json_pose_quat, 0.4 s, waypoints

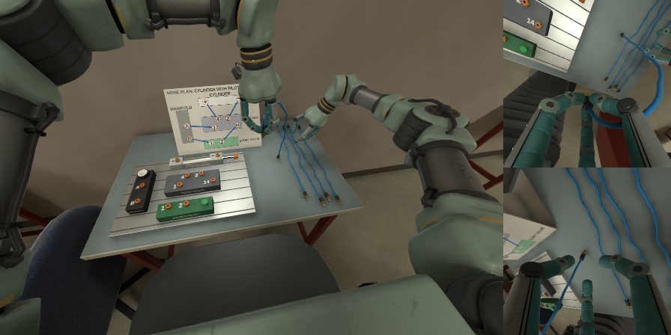R 649 -318 130, 15 40 -90, -84 -42 -33, 43, tips 0 -30 146, 25 15 146, -25 15 146. L 465 -112 327, -1 -14 -99, 82 -57 7, 8, tips 0 12 146, 10 -6 146, -10 -6 146. Base. Head -10 48. Camera 105 -16 586, 66 -11 -75, -17 -98 0
{"right": {"position": [0.649, -0.318, 0.130], "rotation": [0.217, -0.842, 0.492, 0.036], "gripper": 0.043, "thumb": [0.000, -0.030, 0.146], "index": [0.025, 0.015, 0.146], "middle": [-0.025, 0.015, 0.146]}, "left": {"position": [0.465, -0.112, 0.327], "rotation": [0.061, 0.884, 0.462, -0.037], "gripper": 0.008, "thumb": [0.000, 0.012, 0.146], "index": [0.010, -0.006, 0.146], "middle": [-0.010, -0.006, 0.146]}, "base": [0.000, 0.000, 0.000], "head": [-0.175, 0.838]}

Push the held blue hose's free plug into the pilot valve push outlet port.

{"right": {"position": [0.650, -0.313, 0.124], "rotation": [0.217, -0.857, 0.467, 0.033], "gripper": 0.044, "index": [0.026, 0.015, 0.147], "middle": [-0.026, 0.015, 0.146]}, "left": {"position": [0.465, -0.112, 0.323], "gripper": 0.000, "thumb": [0.000, 0.002, 0.140], "index": [-0.003, 0.001, 0.138], "middle": [0.002, 0.001, 0.138]}}
